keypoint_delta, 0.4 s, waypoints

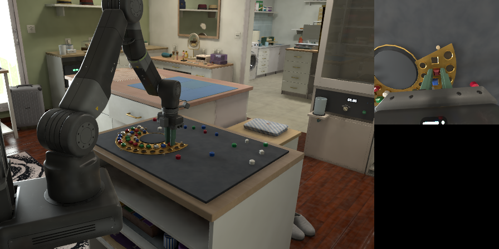R -63 501 1204, 0 100 0, 72 0 -69, 19. Base. Camera 533, 1 33 94, 100 -2 0

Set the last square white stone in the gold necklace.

R542475493496500510503500491 B500500500
